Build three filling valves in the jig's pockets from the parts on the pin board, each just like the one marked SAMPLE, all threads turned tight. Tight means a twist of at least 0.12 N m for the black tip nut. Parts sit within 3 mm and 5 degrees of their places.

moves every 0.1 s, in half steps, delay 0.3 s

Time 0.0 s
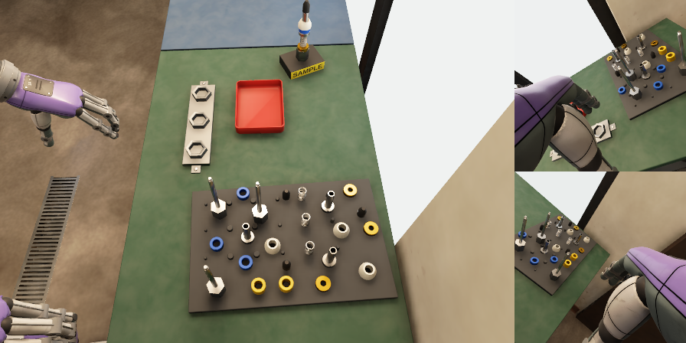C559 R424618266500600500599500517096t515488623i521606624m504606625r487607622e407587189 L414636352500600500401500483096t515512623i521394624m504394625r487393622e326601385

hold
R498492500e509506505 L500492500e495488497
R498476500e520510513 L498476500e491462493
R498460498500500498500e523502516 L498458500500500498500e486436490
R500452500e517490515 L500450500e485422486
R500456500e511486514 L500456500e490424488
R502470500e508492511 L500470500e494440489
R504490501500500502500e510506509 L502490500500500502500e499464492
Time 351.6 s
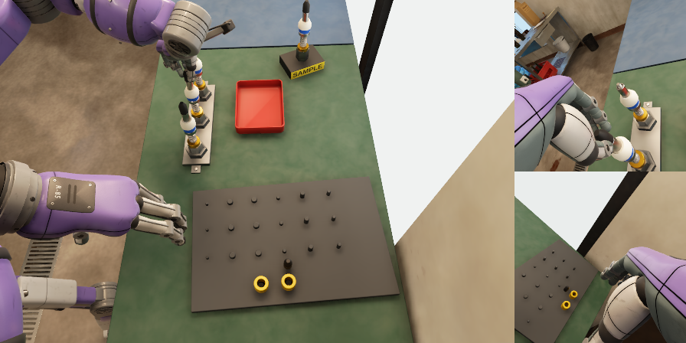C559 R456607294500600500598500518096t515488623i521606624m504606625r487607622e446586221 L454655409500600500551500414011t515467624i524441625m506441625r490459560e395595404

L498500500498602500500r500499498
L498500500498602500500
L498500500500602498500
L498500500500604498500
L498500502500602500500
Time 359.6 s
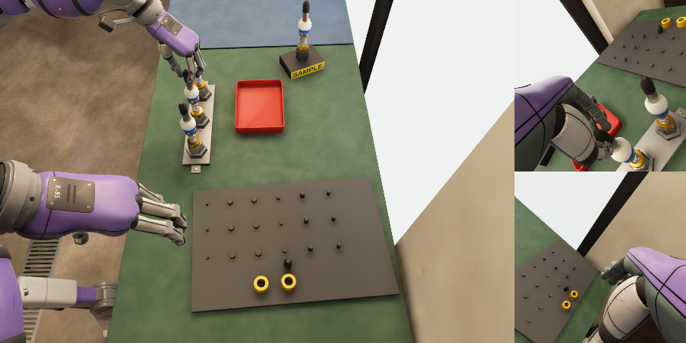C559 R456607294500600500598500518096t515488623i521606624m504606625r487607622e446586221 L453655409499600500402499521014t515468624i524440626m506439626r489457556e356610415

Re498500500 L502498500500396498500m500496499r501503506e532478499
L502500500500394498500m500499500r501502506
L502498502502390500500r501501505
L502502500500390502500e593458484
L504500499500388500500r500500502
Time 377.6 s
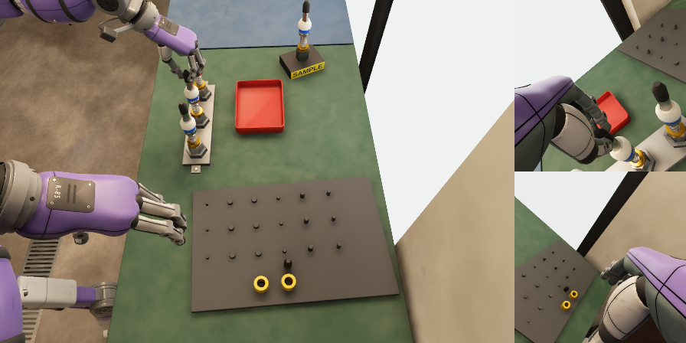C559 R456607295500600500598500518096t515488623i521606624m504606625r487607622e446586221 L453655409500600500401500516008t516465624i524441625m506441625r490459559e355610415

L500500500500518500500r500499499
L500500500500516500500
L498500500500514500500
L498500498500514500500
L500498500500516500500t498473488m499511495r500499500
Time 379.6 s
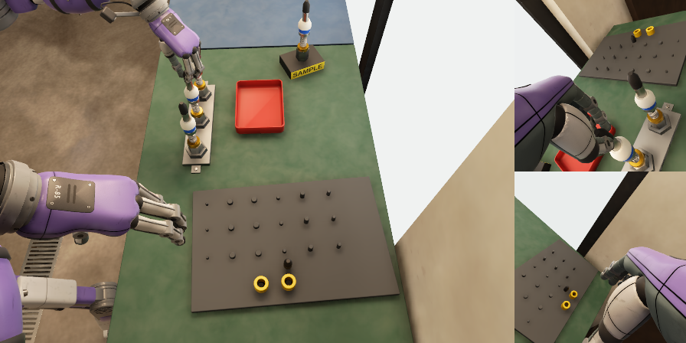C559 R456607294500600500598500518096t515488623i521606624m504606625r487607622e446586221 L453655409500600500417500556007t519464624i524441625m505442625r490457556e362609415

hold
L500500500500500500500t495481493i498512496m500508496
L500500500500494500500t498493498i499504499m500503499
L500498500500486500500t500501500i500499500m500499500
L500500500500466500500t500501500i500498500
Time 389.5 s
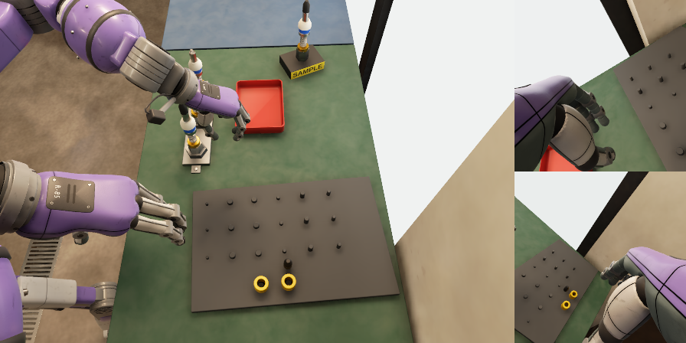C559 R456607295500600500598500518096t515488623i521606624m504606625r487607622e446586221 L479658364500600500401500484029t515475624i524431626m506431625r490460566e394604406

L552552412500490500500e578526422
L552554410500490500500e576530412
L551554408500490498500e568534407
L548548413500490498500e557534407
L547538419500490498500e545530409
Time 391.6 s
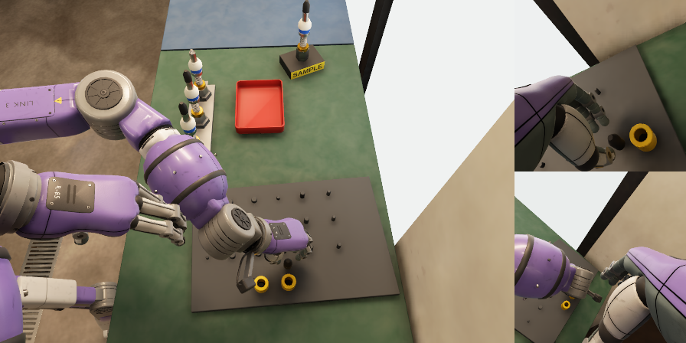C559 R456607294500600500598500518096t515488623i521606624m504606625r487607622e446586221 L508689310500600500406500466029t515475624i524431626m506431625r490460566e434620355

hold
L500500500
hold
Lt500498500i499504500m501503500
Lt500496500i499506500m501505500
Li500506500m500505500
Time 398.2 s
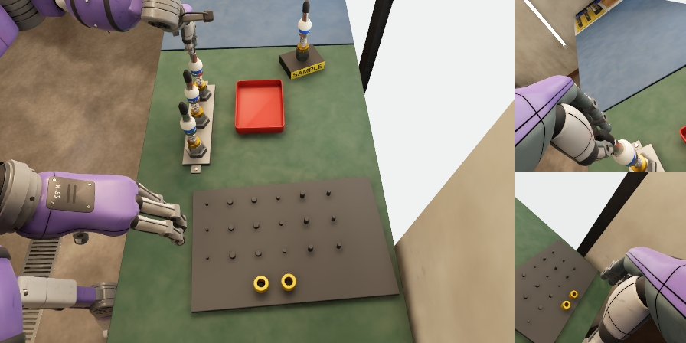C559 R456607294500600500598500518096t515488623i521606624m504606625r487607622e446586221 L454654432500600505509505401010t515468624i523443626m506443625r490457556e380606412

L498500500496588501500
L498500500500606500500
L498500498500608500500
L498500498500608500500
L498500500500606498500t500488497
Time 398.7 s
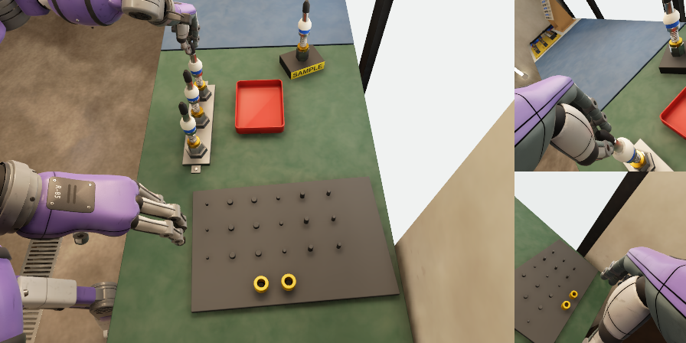C559 R456607294500600500598500518096t515488623i521606624m504606625r487607622e446586221 L453654432500600500454500411010t516468624i523443626m506444625r490457556e366608415

L498500502500602498500
L498500502500598498500
L500500502500596500500
L500500502500596500500e543488501
L502500502500580498500
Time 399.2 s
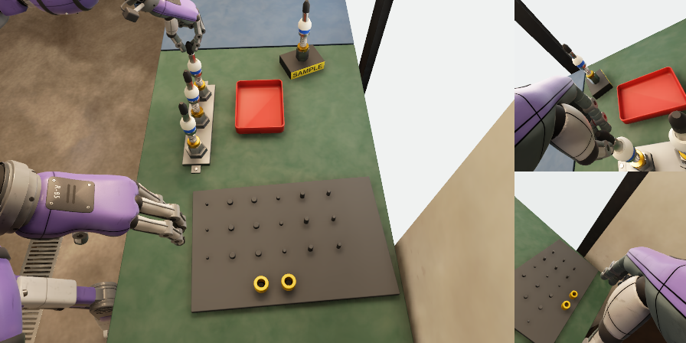C559 R456607294500600500598500518096t515488623i521606624m504606625r487607622e446586221 L453654432500600500403500475010t515468625i523443626m506444625r490457556e356611415

L502498500500548498500
hold
hold
L498500500500494500500t499490497i499507497m500502499
L500500500500486500500t500496499i500503499m500501500
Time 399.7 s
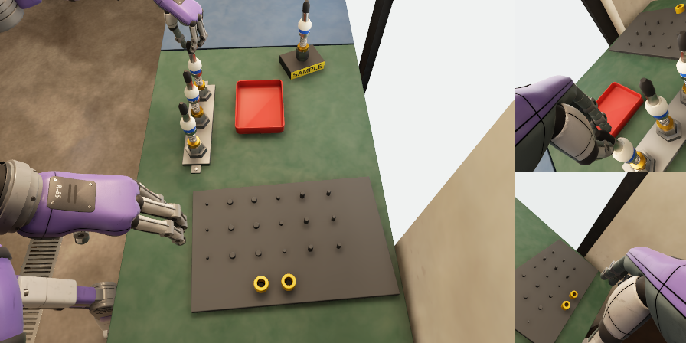C559 R457607295500600500598500518096t515488623i521606624m504606625r487607622e446586221 L453654432500600500407500537010t515468625i523443626m506444625r490457556e365609415

L500500500500464500500t500501500i500499500m500499500
L500500500500442500500
L498500498500424500500t501502500i499498500m500499500
L500500498500414500500t501502500i499498500m500498500
L502500498500406500500t501504500i500495500m500495500
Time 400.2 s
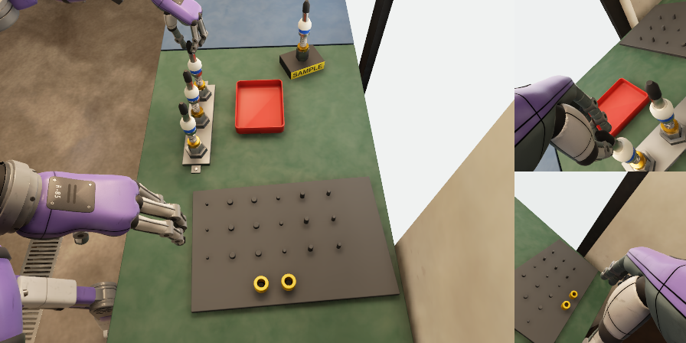C559 R456607294500600500598500518096t515488623i521606624m504606625r487607622e446586221 L453654432500600500402500520012t514469625i524442626m506442625r490457556e362609415

L502500500500402500500t500504500i500493500m500492500r500502505
L502498500500398500500t500501500m500493500r500501505
Re498500500 L502500500500392500500i500497500r500501505e552484497
L502500500500392500500m500499500r500501506
L502498502500390500500m500501500
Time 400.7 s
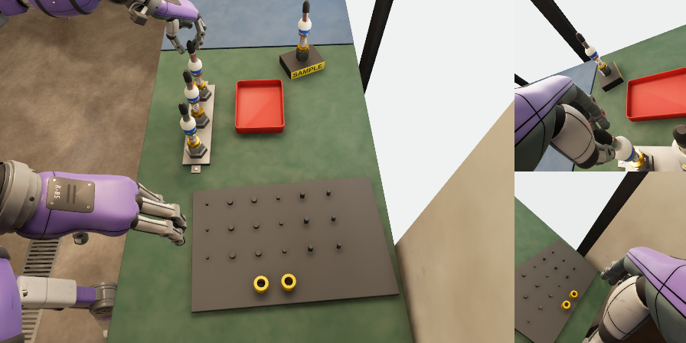C559 R456607294500600500598500518096t515488623i521606624m504606625r487607622e446586221 L453654432500600500418500443023t515474625i523435626m506435625r490459558e357610415

L502502502500390502500e596478482
L502502502500390502500
L500498502500390502500r500500501
L500500500500390502500e597490459
L500502498500392502500
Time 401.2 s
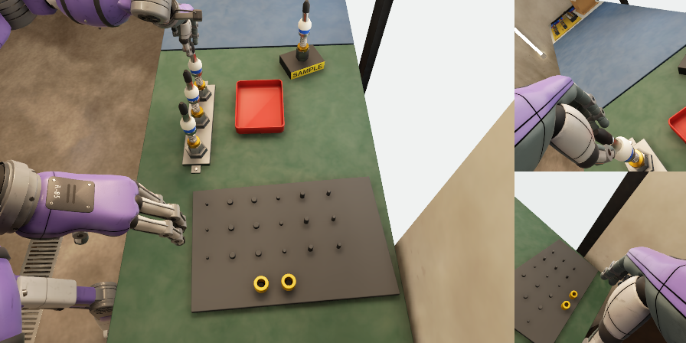C559 R456607294500600500598500518096t515488623i521606624m504606625r487607622e446586221 L454654432501600500501500400024t515473625i523434626m506434625r490460565e375606413

L502502498500392502500e598488443
L500502498498416502500
L502494500500456500500e537490469
hold
L498498502502500500500
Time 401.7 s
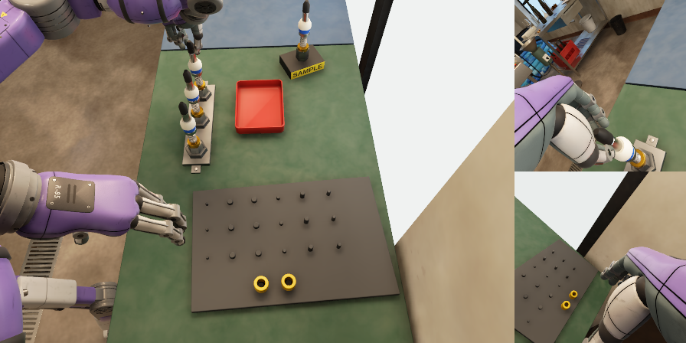C559 R456607295500600500598500518096t515488623i521606624m504606625r487607622e446586221 L454655432500600500584500445024t515473625i523434626m506434625r490460566e400604402

hold
hold
hold
Lt500496500i500504500m500503500
Lt500494500i500506500m500505500
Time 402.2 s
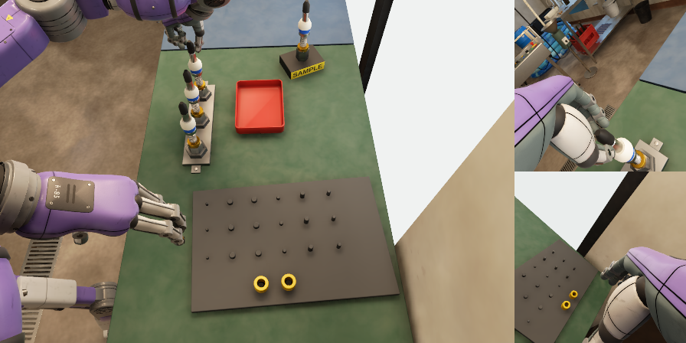C559 R456607294500600500598500518096t515488623i521606624m504606625r487607622e446586221 L454654432500600500589500454024t515473625i523434626m506434625r490460566e405602398

Lt500494500i500506500m500505500
L502500500t500494500i500506500m500505500
Lt500494500i500507500m500505500
Lt500500499i500501499m500506499
L500502500t500494498i500504498m500502499
Lt501489496i499505498m500502498r500500498
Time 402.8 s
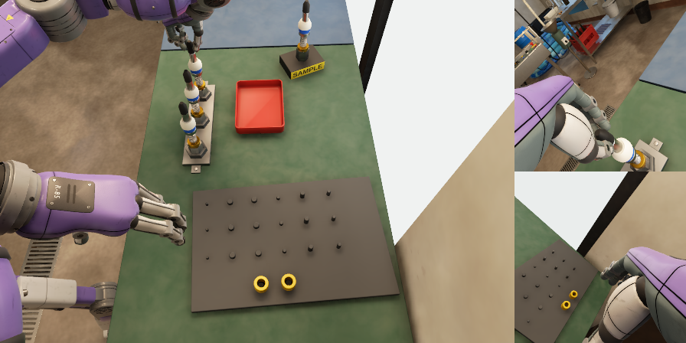C559 R456607294500600500598500518096t515488623i521606624m504606625r487607622e446586221 L454654432500600500589500454013t515467625i523439626m506439626r490460566e405602398

Lr500500497
L500500500500508500500m500503498
L500500500500520500500i499506498r500500497
L500500500500552500500r500500497
L500500500500584500500
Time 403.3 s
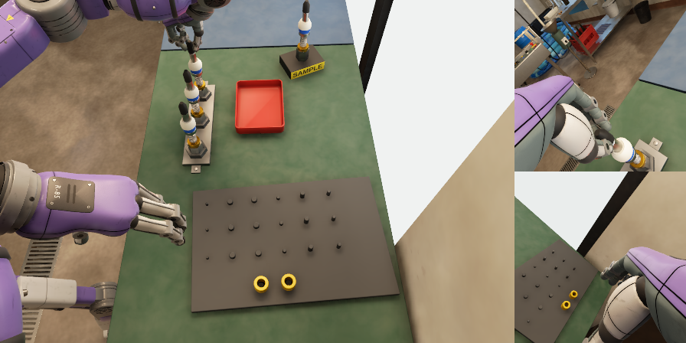C559 R456607294500600500598500518096t515488623i521606624m504606625r487607622e446586221 L454654432500600500589500454010t515466624i524440626m506440625r490460564e405602398

L498500500500600500500t501490497m500504499r500500497e413486547
L498500498498600500500t501489497i498507498
L500500498498602500500t501488496m500505498r500499497
L500500498500604500500
L500500498500600498500i499508497r500499498
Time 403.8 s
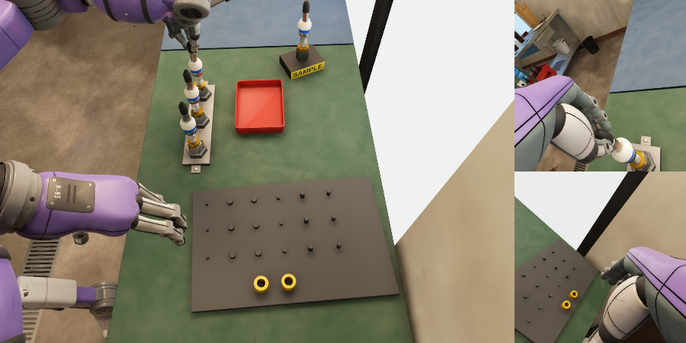C559 R456607294500600500598500518096t515488623i521606624m504606625r487607622e446586221 L454654432500600501552501415010t515466624i524441626m506440625r490460560e392600406

L498500500498602500500r500499499
L498500500498604500500
L498500500500602500500r500499499
L498500500500600498500
L498500502498596498500
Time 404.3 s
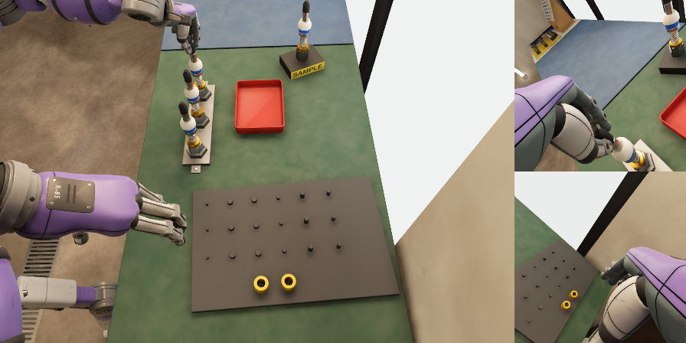C559 R456607294500600500598500518096t515488623i521606624m504606625r487607622e446586221 L454654432500600500463500407010t516466624i524441626m506441625r490458557e369605414

L500500502498596500500
L500500502500596500500
L500500502500594500500
Re498500500 L500500502500592500500e546482498
L502500500500574498500
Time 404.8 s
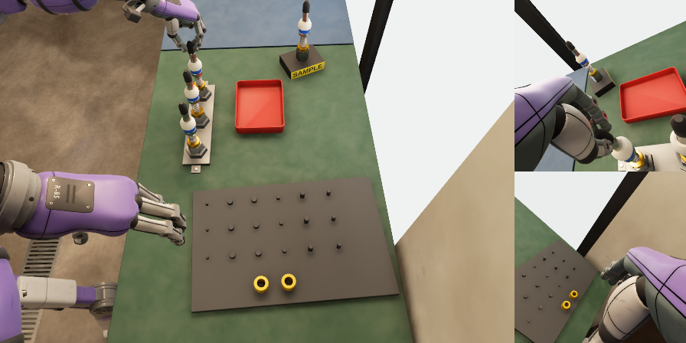C559 R456607294500600500598500518096t515488623i521606624m504606625r487607622e446586221 L453654432499600500404499471010t516466624i524441626m506441625r490458556e356609415

L500498500500538498500
hold
hold
hold
L502500498500494500500t500494498i499504499m500502499
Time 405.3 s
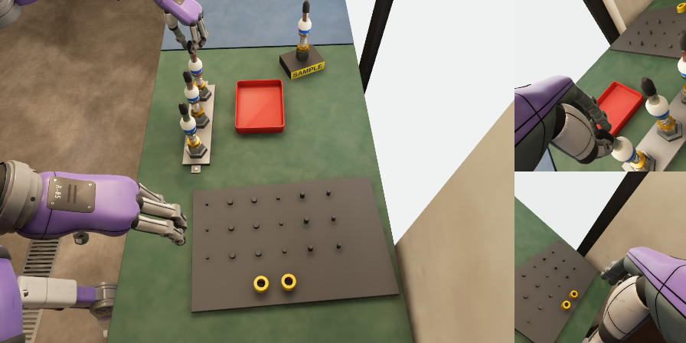C559 R456607295500600500598500518096t515488623i521606624m504606625r487607622e446586221 L453654432500600500407500537010t516466624i524441626m506441625r490458556e365607415

L500500498500486500500t501500500i500501500m500501500
L500500500500464500500t500501500i500499500m500499500
L500500500500442500500t500501500i500498500m500498500
L500500498500424500500t500501500i500497500m500497500
L500500498500412500500t501502500i500497500m500497500
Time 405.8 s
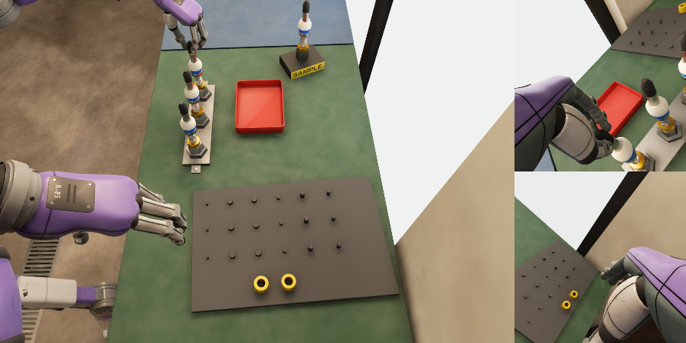C559 R456607294500600500598500518096t515488623i521606624m504606625r487607622e446586221 L453654432500600500406500533011t515467624i524441626m506441625r490458556e364607415

L500500498500406500500t500504500i500495500m500494500r500501504
L502498500500404500500m500496500r500501505
L502500500500400500500m500498500r500501505
Re500502500 L502500502500394500500r500501506e552474497
L502500502500390500500r500501505
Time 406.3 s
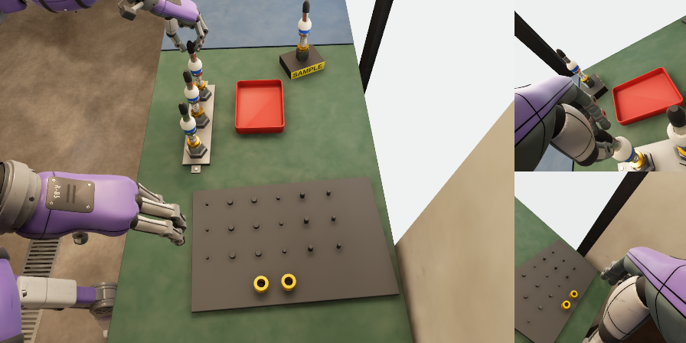C559 R456607294500600500598500518096t515488623i521606624m504606625r487607622e446586221 L453655432499600500406499466019t515470625i524437626m506436625r490458557e356609415

L502498502502392500500
L502502500500390502500e600468477
L502500502500390502500r500500501
L502500502500390502500
L500502500500392502500e599490459
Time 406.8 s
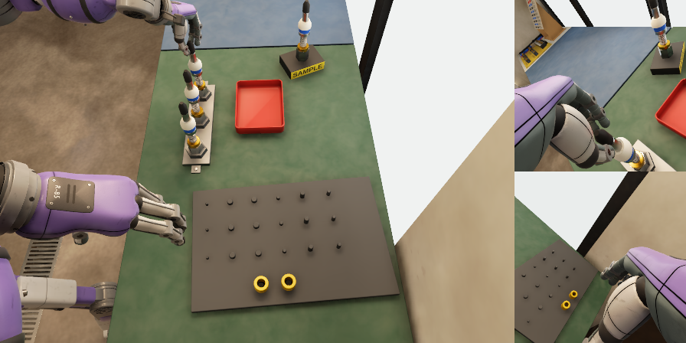C559 R456607294500600500598500518096t515488623i521606624m504606625r487607622e446586221 L454654432501600500472500404023t515472625i524434626m506434625r490460565e370604414

L500500500500390502500
L500498500500390500500
L502500498500416500500
L500502498500458500500
hold
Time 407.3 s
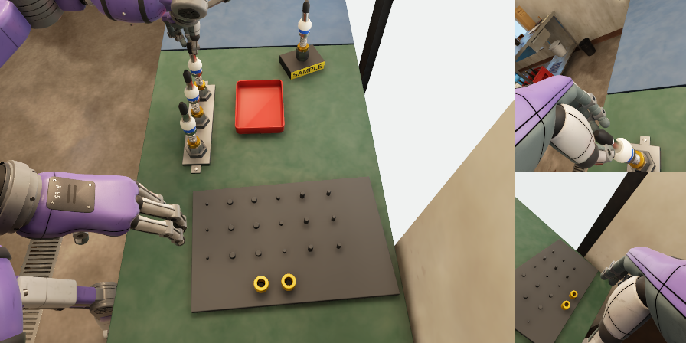C559 R456607294500600500598500518096t515488623i521606624m504606625r487607622e446586221 L454654432500600500565500424023t515472625i524434626m506434625r490460566e396600404

hold
L500500502
hold
hold
hold
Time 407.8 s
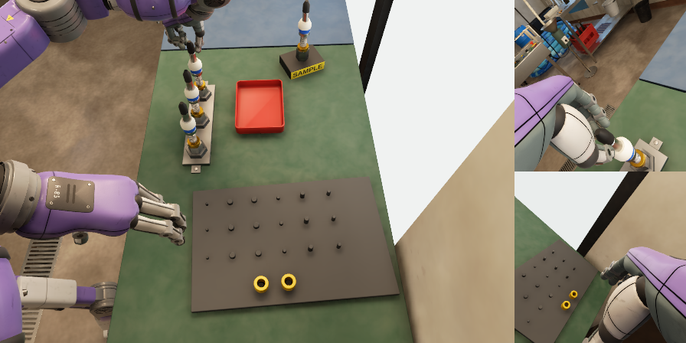C559 R456607294500600500598500518096t515488623i521606624m504606625r487607622e446586221 L454654432500600500589500454023t515472625i524434626m506434625r490460566e405603399

Lt500497500i499504500m500502500
Lt500494500i499506500m500505500
L498500500i500507500
Lt500495500i500507500m500505500
Lt500495500i500501499m500505500
Lt500500499m500505500
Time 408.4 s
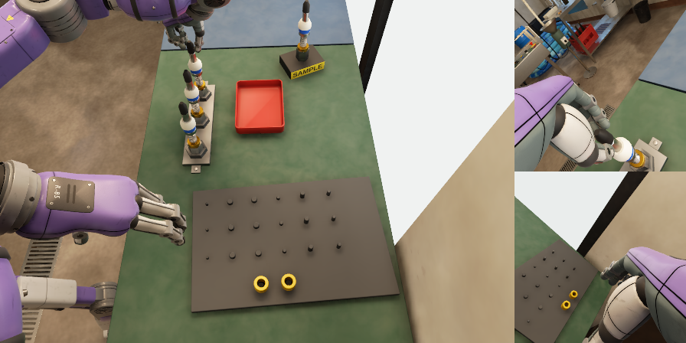C559 R456607294500600500598500518096t515488623i521606624m504606625r487607622e446586221 L454654432500600500589500454018t515470625i524437626m506436625r490460566e405603399

Lt500496499i499505499m500501500
Lt500492497i499508498m500502498r500500499
Lt501489497m500502498r500500497
L502500500500508500500i499506498m500503498
L502500500500520500500r500500497
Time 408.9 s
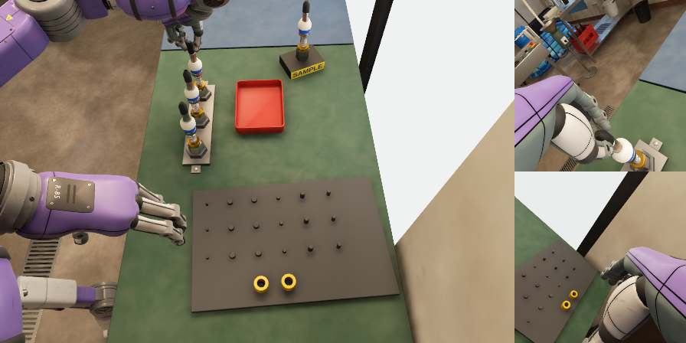C559 R456607294500600500598500518096t515488623i521606624m504606625r487607622e446586221 L454654432500600500589500454012t515468625i524440625m506441626r490460566e405603399

L500500500500552500500r500500497e460484527
L498500500500584500500
L498500498500600500500t501490497r500500497
L498500498500602500500t501488496i499507498m500504498e410498544
L500500498500604500500t501487496m500505498r500499497
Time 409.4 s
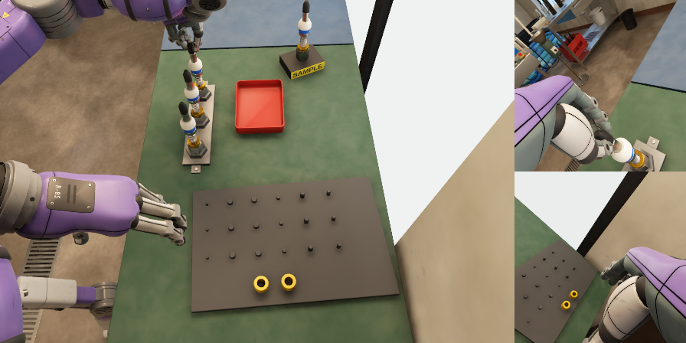C559 R456607294500600500598500518096t515488623i521606624m504606625r487607622e446586221 L454654432500600500579500439010t515467624i524442626m506441625r490460562e401601401

L500500498498604500500i498508498
L498500498498602500500r500499498
L498500500500602500500r500499498
L498502500500602500500
L498502500500602500500
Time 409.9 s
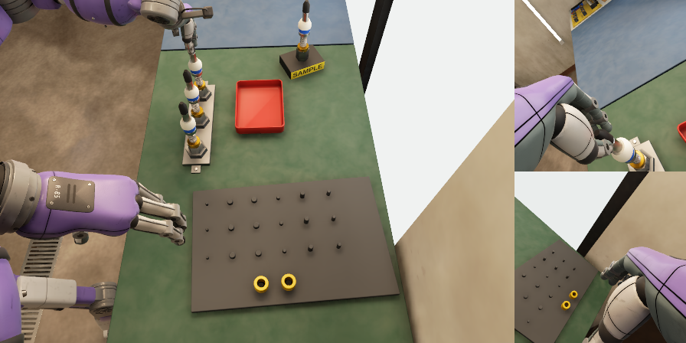C559 R456607294500600500598500518096t515488623i521606624m504606625r487607622e446586220 L454654432500600500499500400010t515466624i524442626m506441625r490459558e378601412

L498502500498600500500
L498502500498600500500
L498502502498596500500
L498502502498594500500
L498502502498594500500
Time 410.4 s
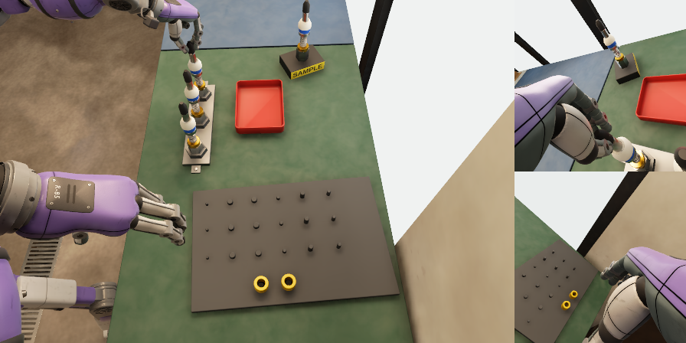C559 R456607294500600500598500518096t515488623i521606624m504606625r487607622e446586220 L453654432499600501420500440010t515466624i524442626m506441625r490458556e358608415

Re498500500 L500500502500596500500e546484498
L502500502500574498500
L500500502500540498500
L500500500
Lt501491498i499505498m500503499r499499500
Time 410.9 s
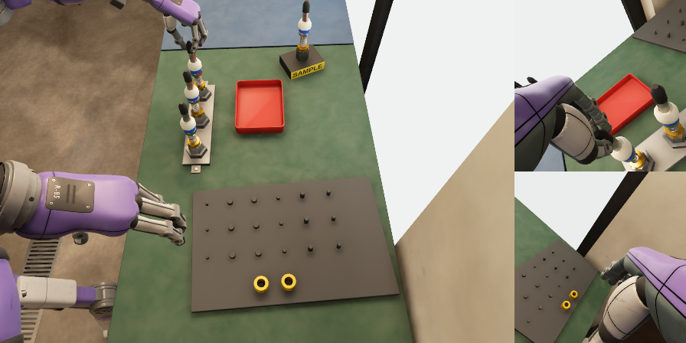C559 R456607294500600500598500518096t515488623i521606624m504606625r487607622e446586220 L453654432500600500404500528010t515466624i524442626m506441625r490458556e364607415

hold
L500500500500496502500t500495499i500503499m500502499
L500500498500490502500t500500499i500500501m500501500r501501500
L500500500500476500500t500501500i500499500m500499500
L498500500500454500500t500501500i499498500m500498500
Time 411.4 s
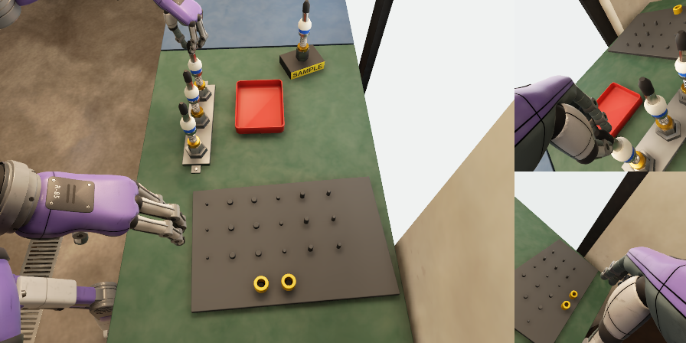C559 R456607294500600500598500518096t515488623i521606624m504606625r487607622e446585220 L453654432501600499407501538010t515466625i524442626m506441625r489457556e365607415

L498502500500432500500t500501500i499498500m500497500
L500500498500418500500t500502500i500497500m500497500
L502500498500408500500t500504500i500491499m500494500r500501504
L502500498500404500500i500494499r500501505
L502500500500400500500m500497500r500502506
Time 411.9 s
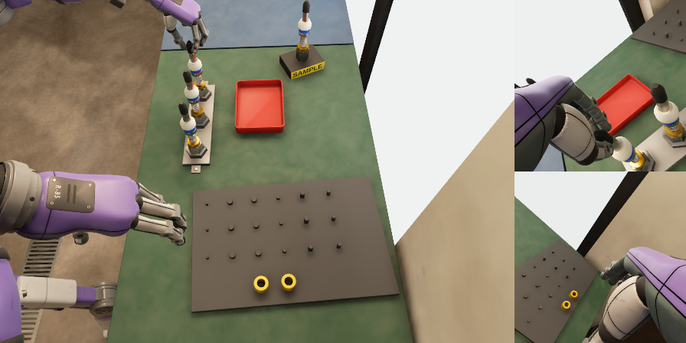C559 R456607294500600500598500518096t515488623i521606624m504606625r487607622e446585220 L453655432500600500400500507015t515468625i524440626m506438625r490458556e359608415

Re498500500 L502500500500394500500m500501500r500501506e542478499
L502500502502392500500i500501500
L502498502502390500500m500501500r500500503
L502500502500392502500e594466482
L502500502500390502500
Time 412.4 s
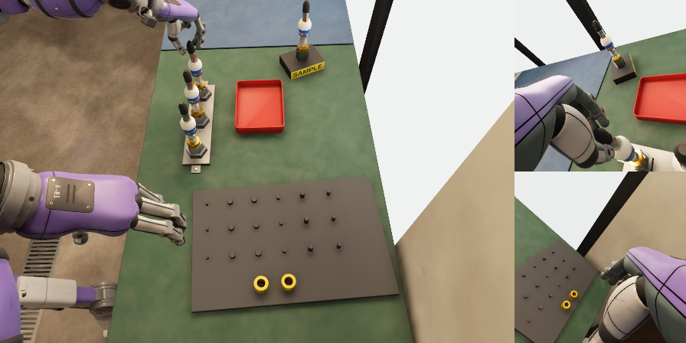C559 R456607294500600500598500518096t515488623i521606624m504606625r487607622e446585220 L453655432500600499430499428024t515472625i524433626m506433625r491460563e360608415

L502500502500390502500e602476467
L500502500500390502500
L500500500500390502500e600494455
L500500500500390500500
L500500500500398500500
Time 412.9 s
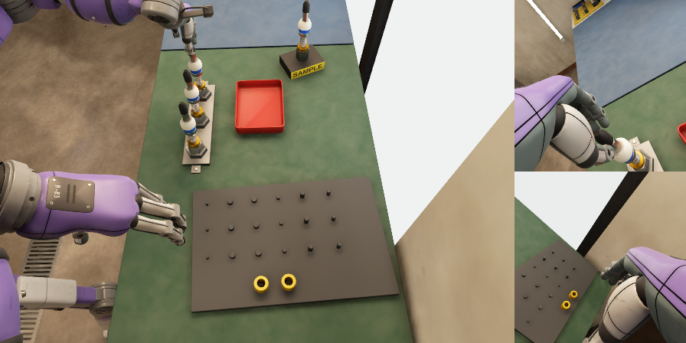C559 R456607294500600500598500518096t515488623i521606624m504606625r487607622e446585220 L454655432501600500520500402023t515472625i524434626m506434625r490460566e383600410

L500500498498436500500
hold
hold
hold
hold
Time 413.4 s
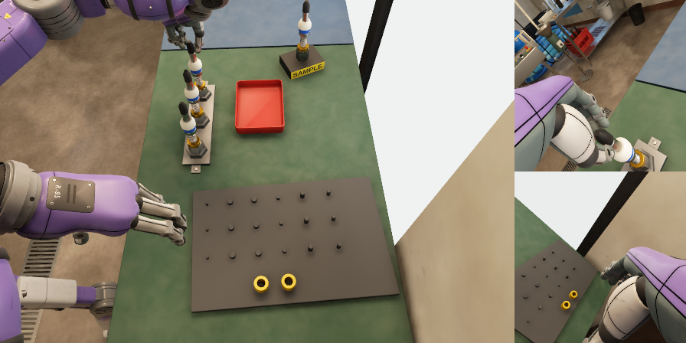C559 R456607294500600500598500518096t515488623i521606624m504606625r487607622e446585220 L454655432500600500588499453023t515472625i524434626m506434625r490460566e405602399

hold
Lt500494500i500506500m500505500
L502500502
Lt500494500i500506500m500505500
Lt500495500i500506500m500505500
